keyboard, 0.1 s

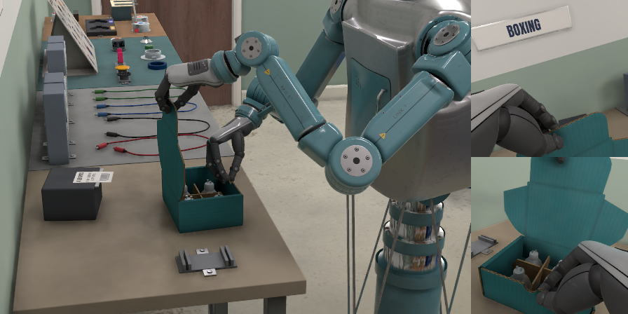R -15 656 1565, 7 83 -55, -97 -8 -24, 0, tips 15 40 123, 18 52 125, 4 53 124. L -127 470 1491, -37 84 41, 92 27 27, 0, tips 15 -39 125, 21 -54 126, 4 -53 125. Base. Camera 724, 0 36 93, 100 0 0

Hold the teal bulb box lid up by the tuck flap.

L> d2 w1 k1 j4 thumb 1 -7 -4 index -1 5 -2 middle 0 3 -1
